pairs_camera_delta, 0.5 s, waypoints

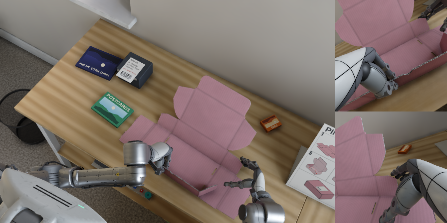R 256 228 1347, -68 -15 71, 63 -62 47, 104, tips 9 -10 133, 25 112 135, 6 113 135, -11 114 131. L -10 208 1346, 8 67 74, -59 63 -50, 0, tips 16 -35 133, 23 -47 133, 6 -48 131, -12 -48 130. Base. Camera 1323, 3 -50 -87

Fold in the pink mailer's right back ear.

R: position x=-45 y=+33 z=-24 rotation rx=+2.1 ry=-4.5 rz=-8.9 thumb thumb_x=+0 thumb_y=+0 thumb_z=+0 index index_x=+0 index_y=+0 index_z=+0 middle middle_x=+1 middle_y=+0 middle_z=+0 | L: position x=-2 y=+7 z=+10 rotation rx=+0.0 ry=-0.3 rz=+0.1 thumb thumb_x=+5 thumb_y=-40 thumb_z=-19 index index_x=-5 index_y=+19 index_z=-11 middle middle_x=+0 middle_y=+5 middle_z=-2 ring ring_x=+0 ring_y=+2 ring_z=-1 | base forward=+0 left=+0 turn_left=+0.0
